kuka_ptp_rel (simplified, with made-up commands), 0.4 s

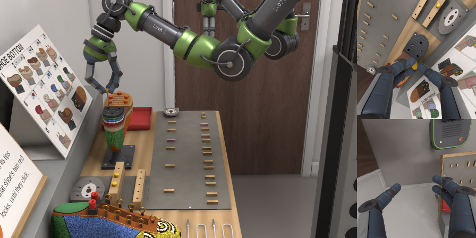R joints 42 -5 132 -30 -98 -142, 306 -491 243, 0 0 -100, 3 100 0, 65, tips 0 -41 145, 12 41 147, -12 40 147. L joints -20 28 88 -25 -90 -135, 631 53 243, -5 -8 -100, 87 49 -9, 4, tips 0 11 144, 12 -10 147, -12 -12 146. Torso joints 780. Base. Camera 424 1307 710, 0 -91 -41, -100 0 -1

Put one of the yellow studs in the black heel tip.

L: PTP_REL {A1 0.01, A2 -0.34, A3 -0.42, A4 0.00, A5 0.69, A6 0.31}
L: GRIP(1.6)
